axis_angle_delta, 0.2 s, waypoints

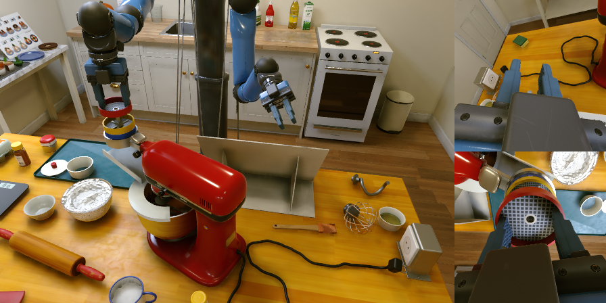R 702 39 419, 0 0 -100, 38 -92 0, 57. L 533 494 360, 80 49 -34, 26 -80 -54, 27. Base. Camera 1335 587 837, -76 -26 -60, -33 94 1

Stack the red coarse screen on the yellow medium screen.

right position: 0.0 0.0 0.0; rotation: 0.93 0.26 0.24 0.2; gripper: 6.0
left position: 0.0 0.0 0.0; rotation: -0.74 0.66 -0.11 0.1
base: 0.0 0.0 0.0
